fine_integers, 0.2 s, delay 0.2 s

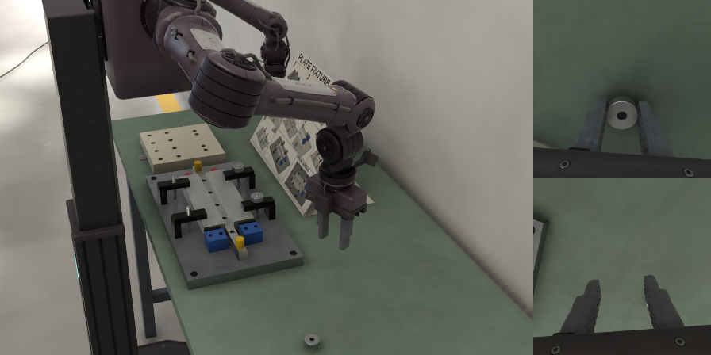R 303 -409 167, 0 0 -100, 44 -90 0, 42. L 482 416 25, 0 0 -100, 93 38 0, 29. Base. Camera -199 -1433 963, 29 81 -50, 94 -33 0
30253,-40893,16694,-30592,-7031,-18,4233,48167,41601,2501,17517,26035,-26,2896,0,0,0

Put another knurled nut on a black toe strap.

30195,-40886,16722,-30603,-7034,-23,4233,43073,40103,7943,16178,26915,20,0,-5,-4,0
